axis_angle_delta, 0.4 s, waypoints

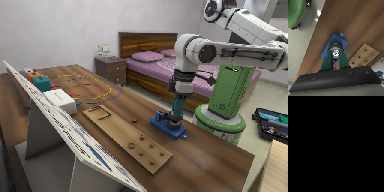R 713 165 94, 1 0 -100, 62 78 0, 22. Camera 1093 461 370, -54 -72 -44, -82 57 7

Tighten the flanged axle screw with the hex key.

position: -0.1 0.0 0.0; rotation: 0.00 0.00 1.00 50.5
